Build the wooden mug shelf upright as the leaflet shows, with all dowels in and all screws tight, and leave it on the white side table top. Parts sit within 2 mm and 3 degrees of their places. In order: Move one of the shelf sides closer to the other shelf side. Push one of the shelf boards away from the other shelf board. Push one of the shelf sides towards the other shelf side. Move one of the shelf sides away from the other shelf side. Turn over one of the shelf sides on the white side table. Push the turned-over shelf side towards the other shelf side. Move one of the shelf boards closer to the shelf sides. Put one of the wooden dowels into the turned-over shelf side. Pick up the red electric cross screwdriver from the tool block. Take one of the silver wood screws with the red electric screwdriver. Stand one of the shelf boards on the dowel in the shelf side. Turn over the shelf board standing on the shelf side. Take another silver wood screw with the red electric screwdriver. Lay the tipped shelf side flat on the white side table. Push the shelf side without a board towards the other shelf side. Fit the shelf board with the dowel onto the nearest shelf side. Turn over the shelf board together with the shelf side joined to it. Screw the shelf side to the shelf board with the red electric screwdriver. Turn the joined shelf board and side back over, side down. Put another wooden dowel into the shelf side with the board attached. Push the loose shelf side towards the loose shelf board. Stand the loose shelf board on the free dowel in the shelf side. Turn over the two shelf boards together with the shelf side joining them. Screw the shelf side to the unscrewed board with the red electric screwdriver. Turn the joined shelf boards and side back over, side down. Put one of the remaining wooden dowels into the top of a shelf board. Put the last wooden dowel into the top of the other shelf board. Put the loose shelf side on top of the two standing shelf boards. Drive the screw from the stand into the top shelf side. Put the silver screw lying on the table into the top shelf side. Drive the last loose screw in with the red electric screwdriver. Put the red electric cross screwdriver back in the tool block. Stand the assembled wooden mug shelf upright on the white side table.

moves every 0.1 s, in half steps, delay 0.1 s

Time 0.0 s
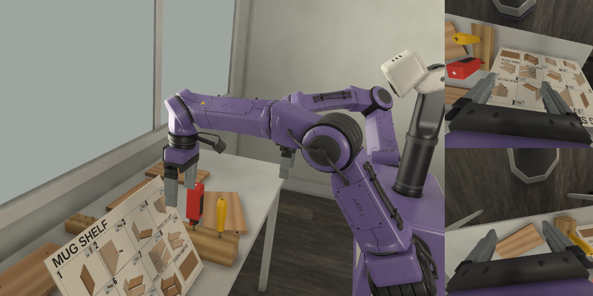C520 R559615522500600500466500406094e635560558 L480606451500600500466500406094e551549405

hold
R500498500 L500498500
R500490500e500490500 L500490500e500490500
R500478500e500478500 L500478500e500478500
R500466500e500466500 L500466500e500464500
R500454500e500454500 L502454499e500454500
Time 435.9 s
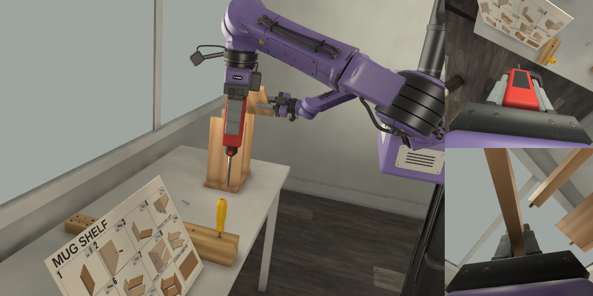C520 R543584637408502539479581446022e670551635 L507556436498600501508499600046e576527392

R449494472548492486500e445502502
R448496470548492486500e445498502
R449496472546492487500
R448498470546492487500
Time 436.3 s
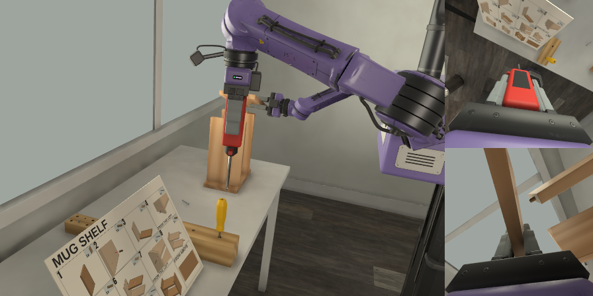C520 R534583632407501536489594469022e661551636 L507556436498600501508499600046e576527392

R449506472546492487500
R451516473544492486500
R464534479533494490500
R480544486521496494500
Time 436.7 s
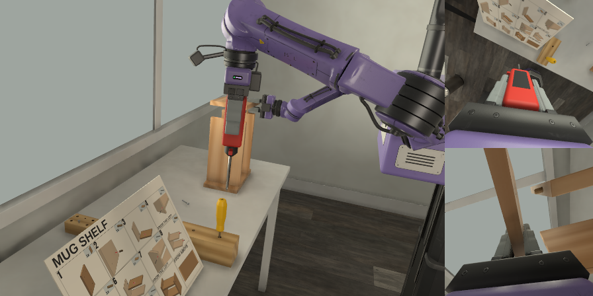C520 R526585628405501531498600493022e652550636 L507556435498600501508499600046e576527392

R493538494
hold
hold
hold
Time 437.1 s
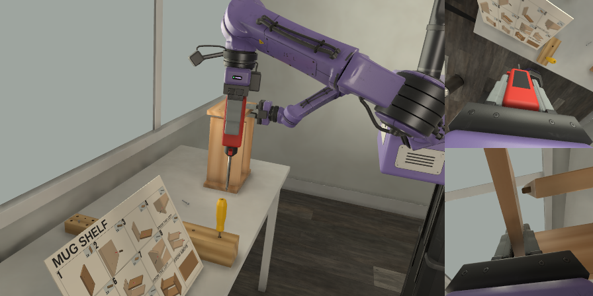C520 R524591627405501530501600500022e647552635 L507556436498600501508499600046e576527392

hold
hold
R505500502501502504500
R510502503
R510504503
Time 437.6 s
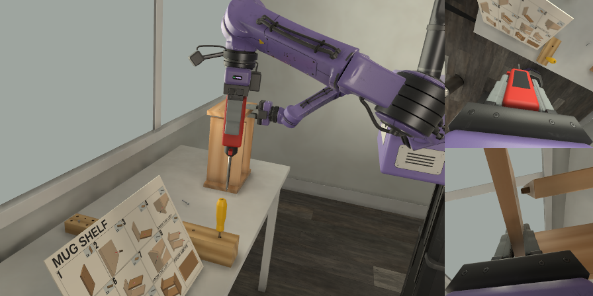C520 R524591627405500531500600500022e647552635 L507556436498600501508499600046e576527392

R507504502
hold
hold
hold
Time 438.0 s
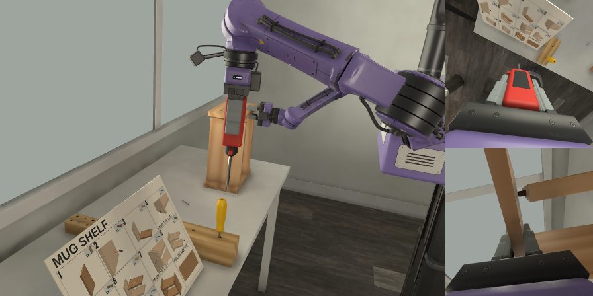C520 R525593628405500531500600500022e647552635 L507556436498600501508499600046e576527392

hold
R502498499
R502502499
R502504499
R502506499
R502508499
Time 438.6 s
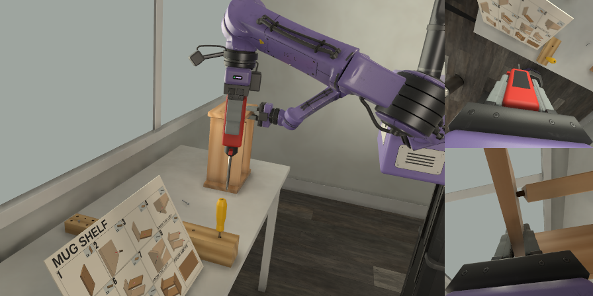C520 R525593628405500531500600500022e647552635 L507556436498600501508499600046e576527392

R503510501
R502512499
R500514500
R500514500
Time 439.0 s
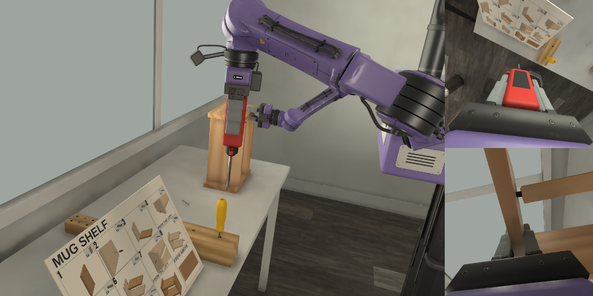C520 R525594628405499531499600500022e646553634 L508556435498600501508499600046e576527392

hold
hold
R500520500
R500526500
R500530500e495518498
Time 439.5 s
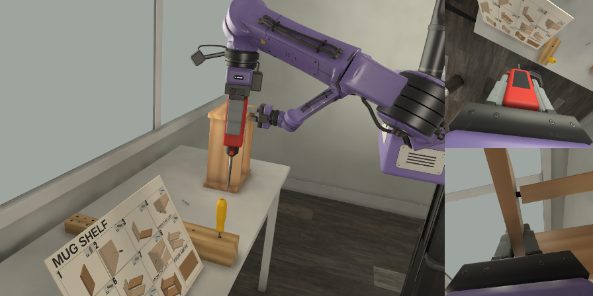C520 R525595628405499531499600500022e646553634 L508556435498600501508499600046e576527392

R500534500
R500538500
R500542500
R500544500
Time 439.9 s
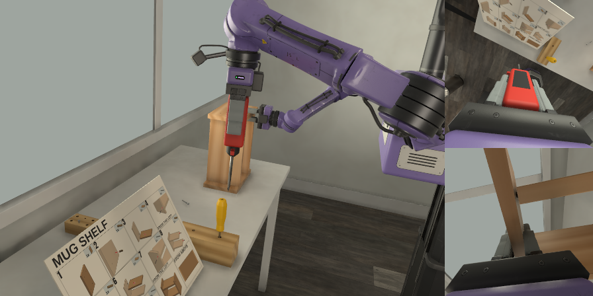C520 R525595628405499531499600500022e645554634 L508556435498600501508499600046e576527392

R500544500
hold
hold
hold
R500520500500500500500
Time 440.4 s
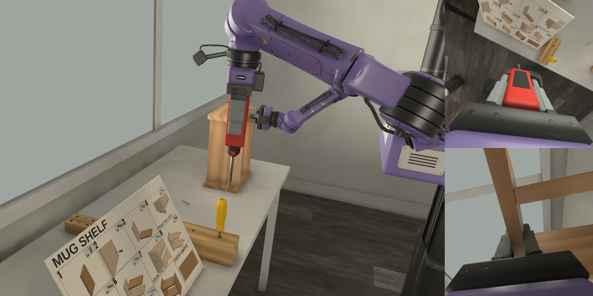C520 R525596628405499531499600500022e645555634 L509556435498600501508499600046e576527392

R502502499501500502500
R502496499
hold
R501496497
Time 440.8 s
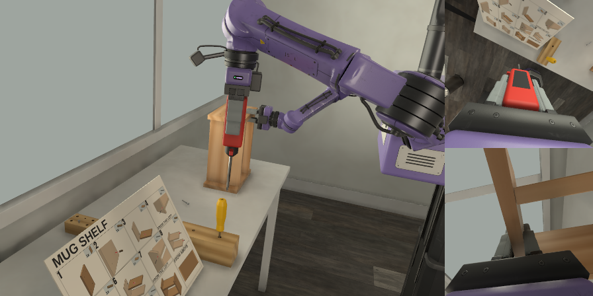C520 R525596628405499531499600500022e646554634 L507556436498600501508499600046e576527392

hold
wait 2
R502496499500500500500
hold
hold
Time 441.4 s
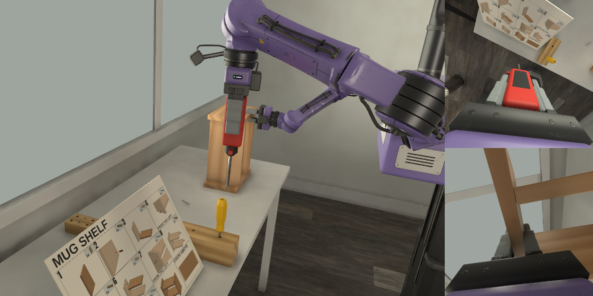C520 R525596628405499531499600500022e646554634 L507556436498600501508499600046e576527392

hold
R502498499500500500522
hold
hold
hold
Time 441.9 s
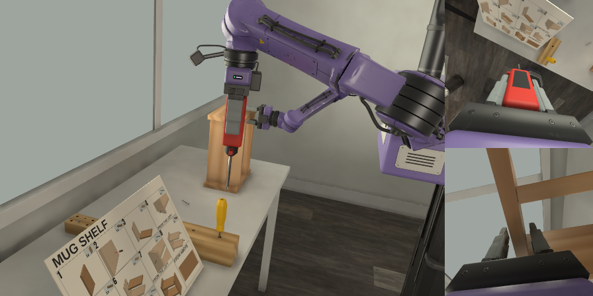C520 R525595628405499531499600500044e646554634 L508556435498600501508499600046e576527392

hold
hold
hold
hold
R544502486501500504500
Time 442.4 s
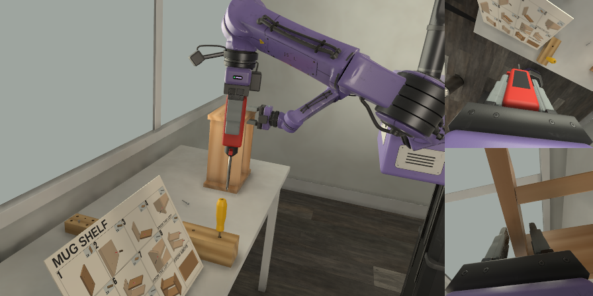C520 R525596628405499531500600500044e646554634 L507556435498600501508499600046e576527392

R586506474500502504500
R620518467493506503500
R629530473485514501500
R618548483477522500500
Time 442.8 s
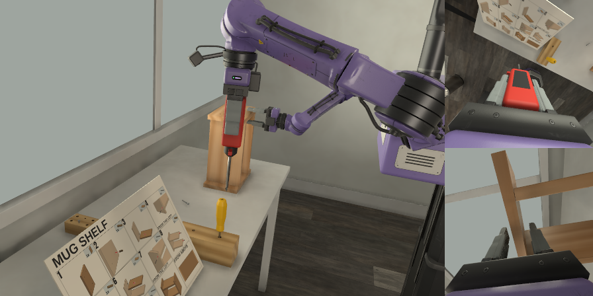C520 R535597625405499532498600500044e653554636 L507556435498600501508499600046e576527392

R602562493470528501500
R588572501464532501500e516524498
R583576505464534501500
R582576507462534502500
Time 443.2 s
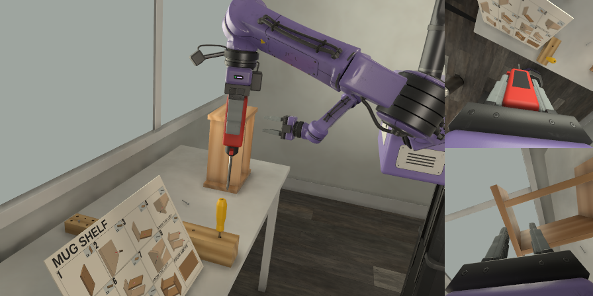C520 R552605623410504544497599485044e660556636 L508556435498600501508499600046e576527392

R584576507464534501500
R585578504461534500500
R584578502463536499500
R582578503463536499500
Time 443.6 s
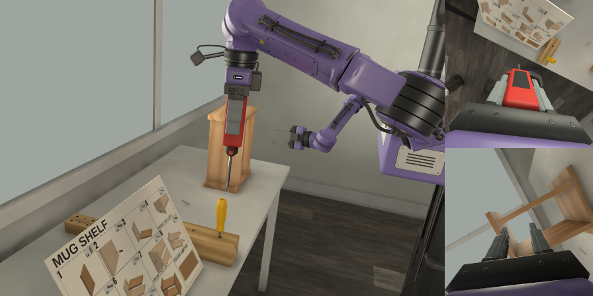C520 R565617624420514558492594466044e661560635 L508556435498600501508499600046e576527392

R583578505463536499500
R582578503463534499500
R584576502461534500500
R584578502463534499500
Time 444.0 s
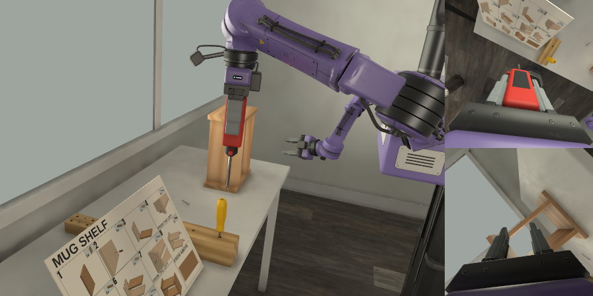C520 R579630624432528568484585450044e660562635 L507556435498600501508499600046e576527392

R584578502463534499500e512514498
R584578500463534499500e516516496
R584578500463534499500
R585576498463534499500
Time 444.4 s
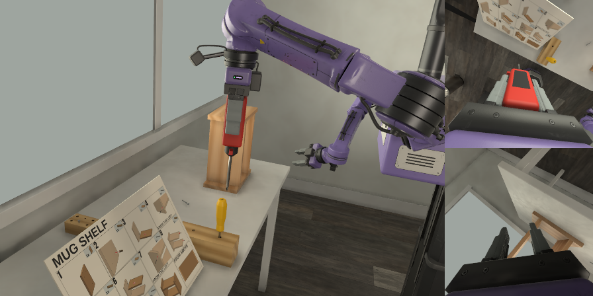C520 R592642624445542572474573437044e662565635 L508556435498600501508499600046e576527392

R580572497464532501500
R559552497474524499500
R534530500485514499500
hold
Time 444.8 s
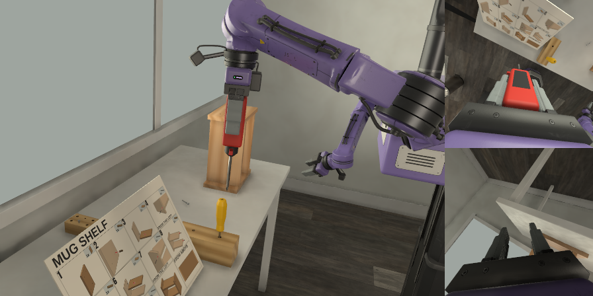C520 R604654624458556571462561430044e664566634 L508556435498600501508499600046e576527392

hold
hold
hold
B500500502
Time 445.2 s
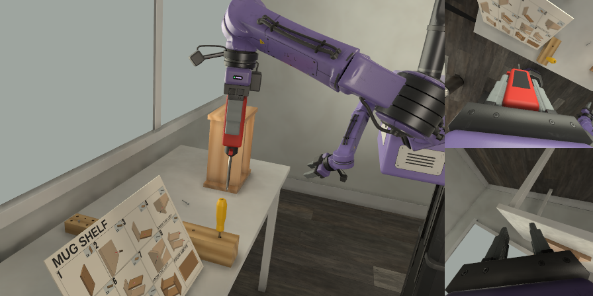C520 R606655624460558571461559429044e665566634 L508556435498600501508499600046e576527392

B499500509
B498500519
B498500530
R499498498 L502498495 B497500539
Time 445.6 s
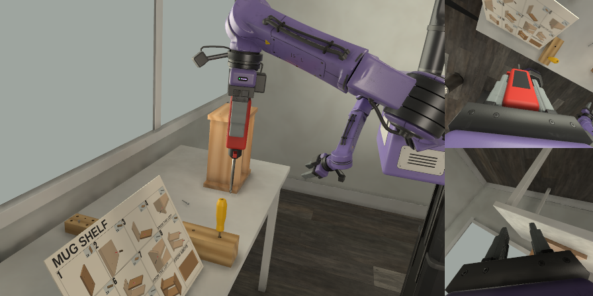C520 R602656622458558569463559428044e662566634 L510556430498600501505499600046e579527390

R497498497 B496500548
L503498497 B495500555
B495500563
L504496499 B494500569
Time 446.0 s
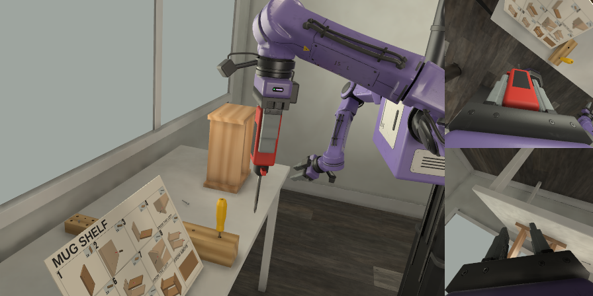C520 R586655612448558563474559424044e645566633 L524556409498600501490499600046e596527381

B494500575
B493500578
R500500500 B493499582
R500500500 L502498500 B493499583
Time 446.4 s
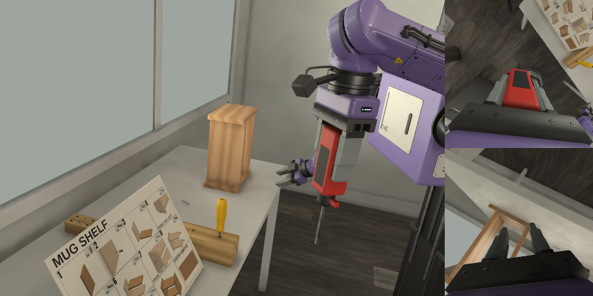C520 R566655594436558550491559420044e619566627 L549556382498600500469499595046e625527370

B493499584
B493499582
L502496502 B493499581
B494499577
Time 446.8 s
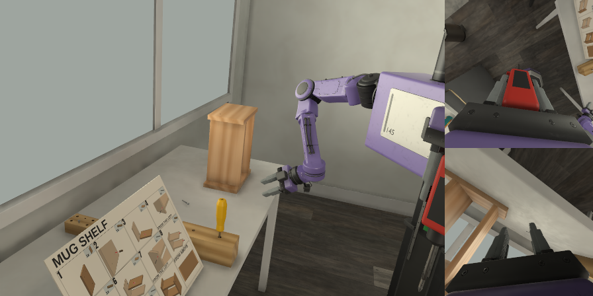C520 R548655568425558533511559420044e592566614 L584556359498600500447499585046e661528366

B494499573
B494499567
B495500560
R501500503 B496500552
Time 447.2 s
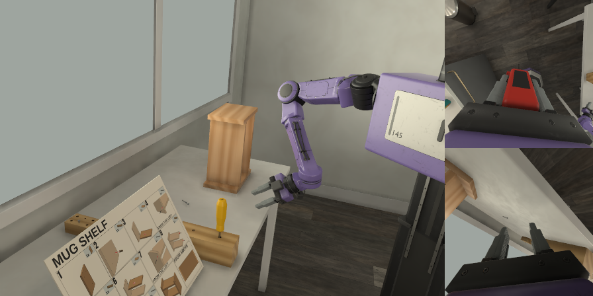C520 R539655544420558516527559424044e571566597 L618556346498600499430499572046e692528369

L496498502 B496500544
B497500536
R501500503 B498500526
B499500516
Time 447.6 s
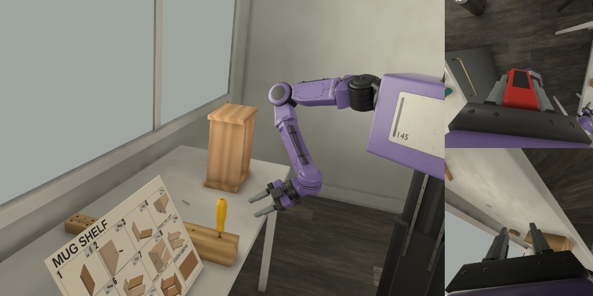C520 R536655529419558506536559428044e561566584 L638556342498600499422499563046e710528375

R499500504 L496496502 B501500505
B507500495
B519499483
B532499472
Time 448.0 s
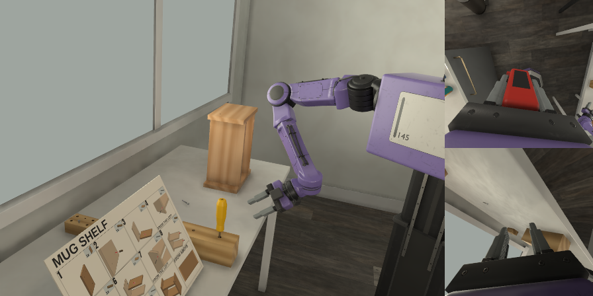C520 R535655527419558506537559428044e558566582 L638556342498600499421499562046e713527376

R494506498 L486502495 B544498463
R492506497 B553498456
L489502498 B560497450
R498502503 B565497447
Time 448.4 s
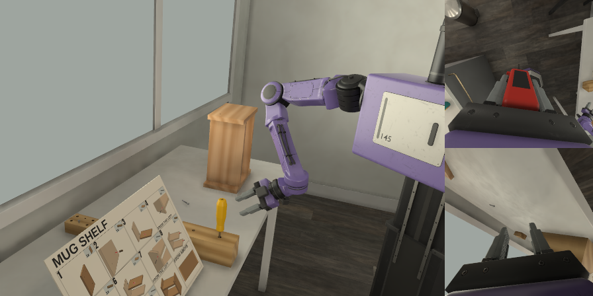C520 R522655532420558515528559424044e553566583 L603556335498600499429499571046e685527362

B566497444
B565497445
B560497448
B554497455
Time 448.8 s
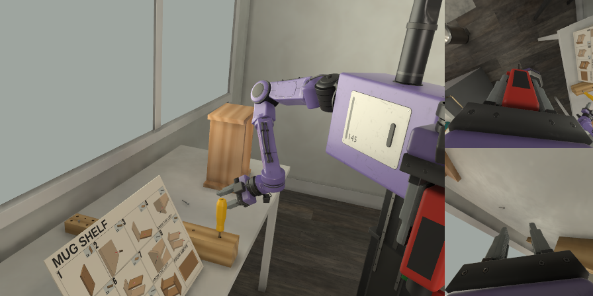C520 R505655541424558528516559421044e545566586 L553556333498600500442499581046e639527347

B545498463
B534499473
B521499483
R506496500 L512494501 B507499491
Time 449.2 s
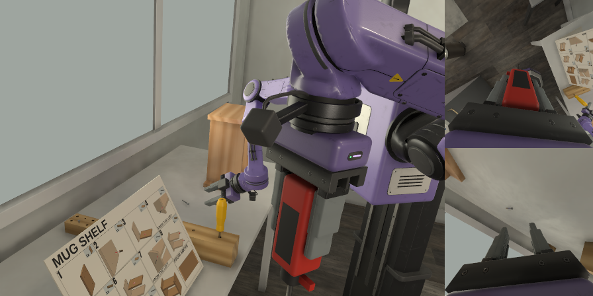C520 R495656548427558536508559420044e539566589 L521557336499600500450499587046e605527340

B494499487
B483500470
B475501449
L502492509 B470501438
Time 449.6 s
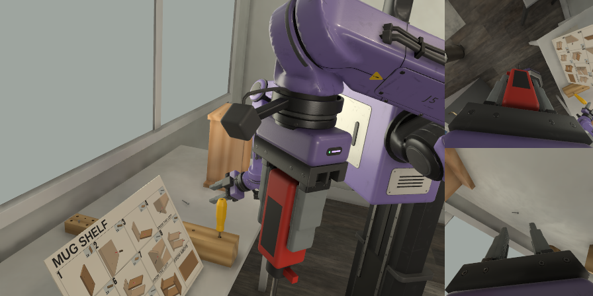C520 R503655553429558540503559419044e544566592 L518557341498600500455499589046e600527341

R501502506 B469501439
R502500502 L500496504 B473501447
B482500462
R498498496 L498502494 B492500483
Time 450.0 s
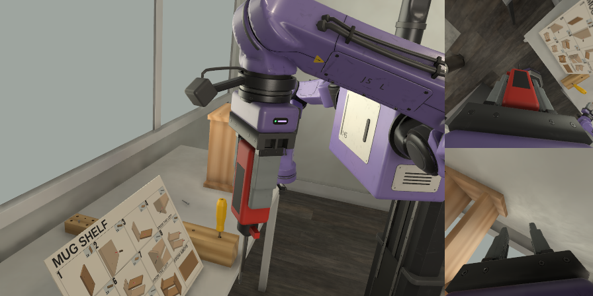C520 R530655572436558550490559420044e576566602 L510556360498600500470499595046e591527346

L494502494
R492502498 L494502496
hold
hold
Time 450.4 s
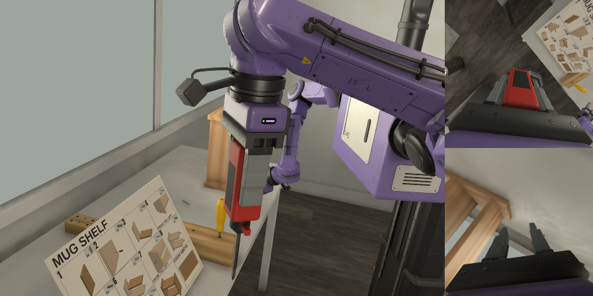C520 R531655573437558551489559420044e583566604 L508557361498600500471499596046e589527347

hold
hold
hold
hold
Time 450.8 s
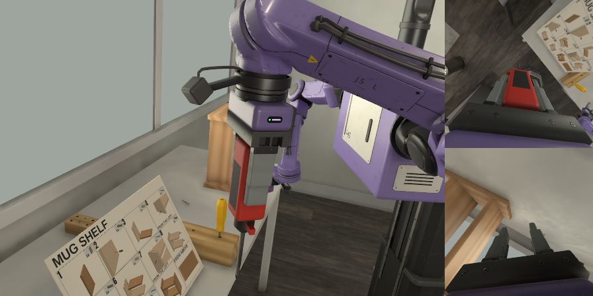C520 R532655573437558551489559420044e582566604 L510556361498600500471499596046e589527346

hold
hold
R498500500498502500480 L502496506
R480500500490510496500 L501498534
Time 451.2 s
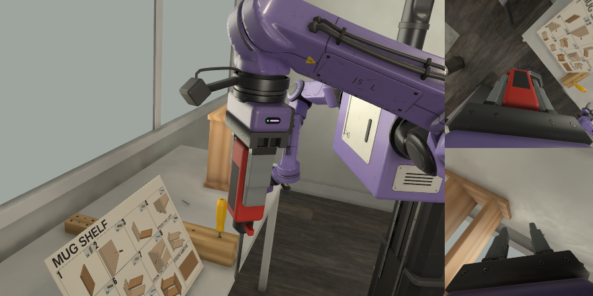C520 R531655573437558551489559420041e582566604 L510556361498600500471499596046e589527346

R458498499480520492500 L499498564
R442498499474528490500 L499498590
R436498499470530488500 L496498602
R434498497468532487500 L498498606
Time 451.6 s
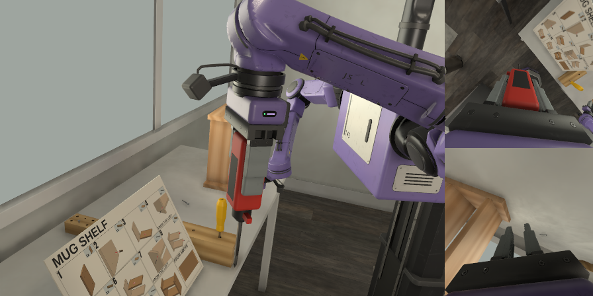C520 R525655572445565551483551416024e580565603 L509556371498600500471499596046e588526347

R434496495466532487500 L498498600
R434494493466532487500 L501498572
R436494493466532487500 L501498540
R434494493466532487500
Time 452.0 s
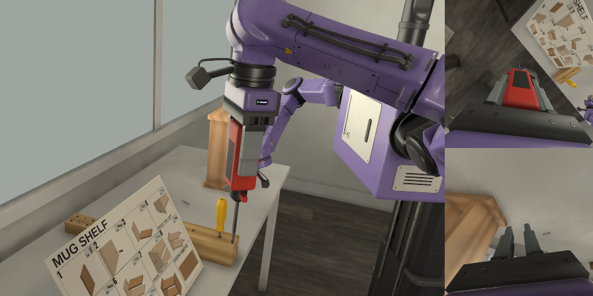C520 R514655572459578547470538412024e576563602 L509556385498600500471500596046e583523350

R434494493468532487500
R434494493468532487500e470504484
R434494491468532485500e468508481
R434496493466532485500 L500498502
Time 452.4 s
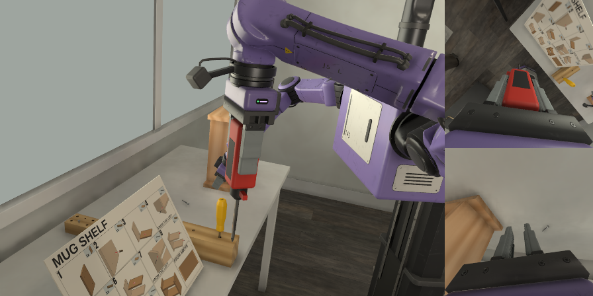C520 R504654571472588539457525413024e571563600 L509556386498600500471499596046e583523350

R432494491466532487500
R432494491466532487500
R432494491468532487500
R432496491468532487500
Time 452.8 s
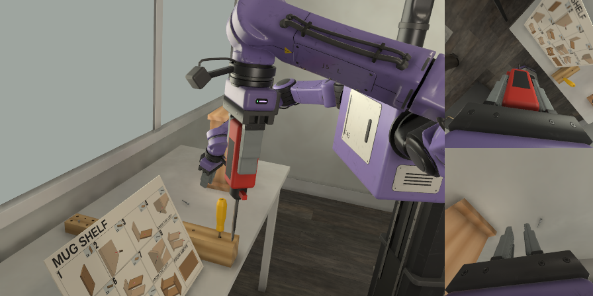C520 R493653570485595526443513419024e566564596 L509556386498600500471499596046e583523350

R432498491468532487500
R432504491468532489500
R436516489468532489500
R446548491474526492500
